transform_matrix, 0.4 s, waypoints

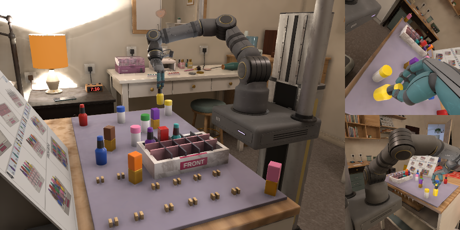R 360 -226 122, 0 0 -100, 23 97 0, 9, tips 13 29 104, 19 51 103, 3 50 101. Base. Camera 767 843 377, -38 -87 -32, -92 39 2
matrix: -0.972 0.234 0.004 0.360 0.234 0.972 0.000 -0.226 -0.003 0.001 -1.000 0.122; gripper: 0.009; thumb: 0.013 0.029 0.104; index: 0.019 0.051 0.103; middle: 0.003 0.050 0.101
base: 0.000 0.000 0.000

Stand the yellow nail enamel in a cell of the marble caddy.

matrix: -0.972 0.235 0.000 0.367 0.235 0.972 -0.002 -0.151 -0.001 -0.002 -1.000 0.190; gripper: 0.000; thumb: 0.012 0.036 0.102; index: 0.018 0.048 0.102; middle: 0.004 0.046 0.099
base: 0.000 -0.001 0.000
